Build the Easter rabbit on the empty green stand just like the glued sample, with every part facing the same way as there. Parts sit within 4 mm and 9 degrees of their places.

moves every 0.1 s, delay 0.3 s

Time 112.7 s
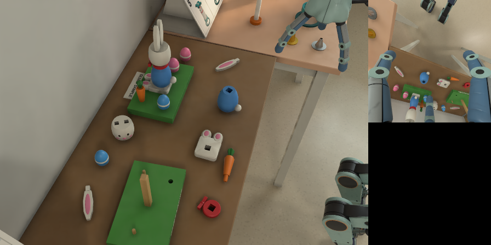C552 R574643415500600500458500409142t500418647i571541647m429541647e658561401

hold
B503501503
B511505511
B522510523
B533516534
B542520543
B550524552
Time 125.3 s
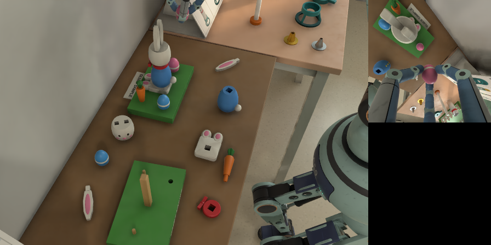C552 R499646450486596523509478597027t500478646i518510646m481511646e579564390

R507500444499498499500
R504500444499498499500
R500500443499498499500
R496501444499498500500
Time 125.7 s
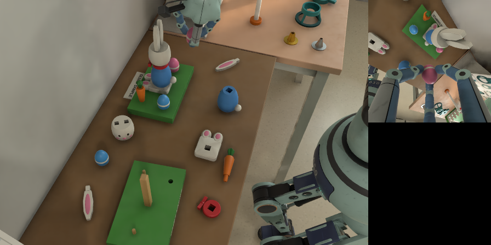C552 R505646426486596523507478597027t500478646i518510646m481511646e591560382

R492501444499498500500
R489501445
R485500445499498500500
R482501446
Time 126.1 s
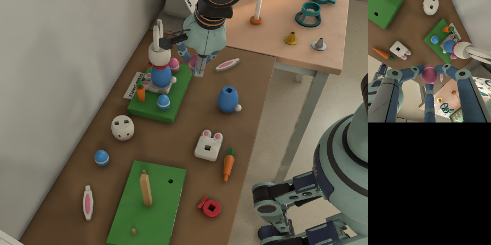C552 R505645402486596523504478597027t500478646i518510646m481511646e597559380

R479501447499498499500
R476501448
R474502448499498500500
R473503449
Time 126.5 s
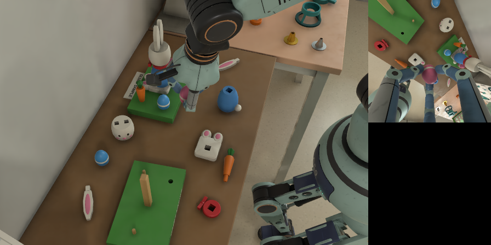C552 R500645378485596523502477597027t500478646i518510646m481511646e591560380

R474505451500498500500
R473509451
R474513452499498500500
R476521455
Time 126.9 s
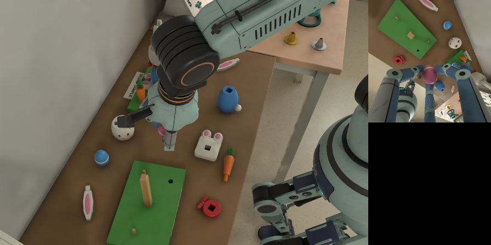C552 R489646356486596522499478597027t500478646i518511646m481511646e576565373

R479530461500498501500
R484541470500498501500
R490550482499498500500
R495551492499498500500
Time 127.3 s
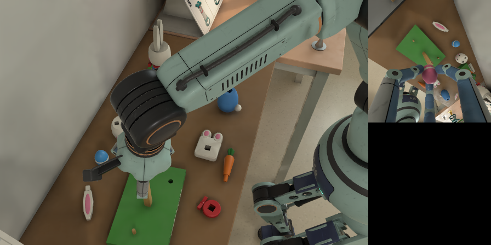C552 R478651335486597522497478597027t500478646i518511646m481511646e562574362

R498547497
R500537500500499501500
R500525501
R500513500
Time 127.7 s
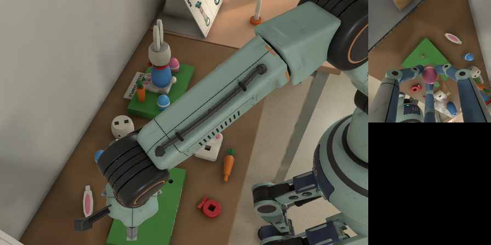C552 R473671326486597522494477597027t500478646i518510646m481511646e553583355

R501505500
hold
hold
hold
